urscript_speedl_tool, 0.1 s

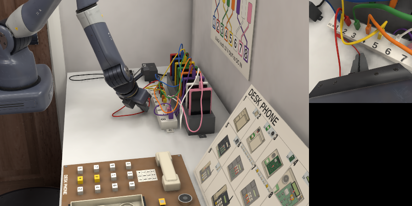R -43 716 1409, 37 79 49, 80 0 -60, 2. Base. Camera 1535, 0 44 90, 100 1 0

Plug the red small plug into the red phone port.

speedl(in_tool([-0.075, -0.033, -0.091, -0.39, -0.01, 0.50]), a=5)
rq_move(254)
set_base([0.000, 0.000, 0.00])
